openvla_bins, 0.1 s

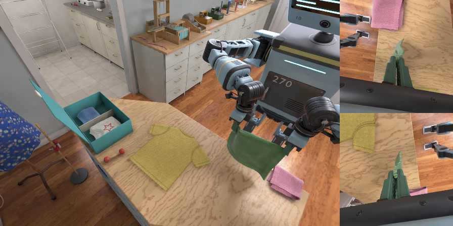R 305 66 784, -1 71 70, 70 -50 51, 6. L 453 145 653, 0 71 70, -70 50 -51, 5. Base. Camera 818, 0 -71 -70

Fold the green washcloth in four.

130 127 131 128 128 128 12 130 127 131 128 128 128 11 128 128 128
